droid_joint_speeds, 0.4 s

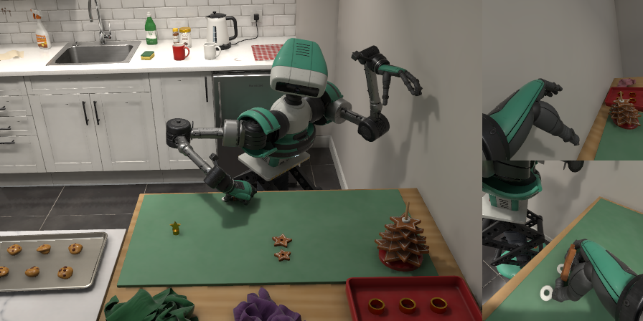R joints 94 135 -85 122 137 -94 -63, 176 -411 12, -37 21 -91, 51 86 -1, 28, tips 16 18 107, 16 77 108, 6 45 64, -10 43 57, -21 41 52. L joints 94 -8 -16 102 10 -108 38, 546 4 391, 51 -38 -77, -84 -6 -53, 96, tips 15 12 123, 21 -106 124, 4 -106 125, -12 -107 122, -28 -104 102. Torso joints 168. Base. Camera 1372 -1542 1093, -63 60 -49, 70 71 -3

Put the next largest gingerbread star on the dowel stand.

[0.03, -0.21, 0.25, -0.08, 0.14, 0.14, 0.51, 0.86, 0.000, 0.000, 0.000, 0.000, 0.000, 0.000, 0.000, 0.000, 0.000, 0.000, 0.000, 0.000, 0.000, 0.000, 0.000, 0.00, 0.00, 0.00, 0.00, 0.00, 0.00, 0.00, 0.00, 0.000, 0.000, 0.000, 0.000, 0.000, 0.000, 0.000, 0.000, 0.000, 0.000, 0.000, 0.000, 0.000, 0.000, 0.000, 0.001, 0.000, 0.000, 0.000]
